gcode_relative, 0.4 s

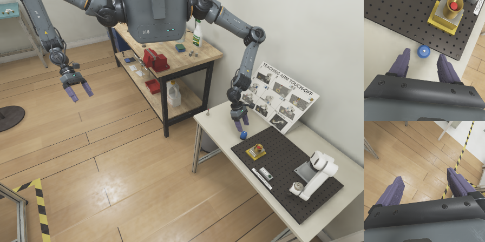R 276 -445 1090, 61 34 -72, 76 -51 40, 94. L 509 401 892, 47 29 -84, 52 -85 0, 60. Base. Camera 1140 -150 1752, -65 18 -74, 24 97 2

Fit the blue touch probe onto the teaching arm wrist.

T2 G91 G1 X10.7 Y6.3 Z-35.9
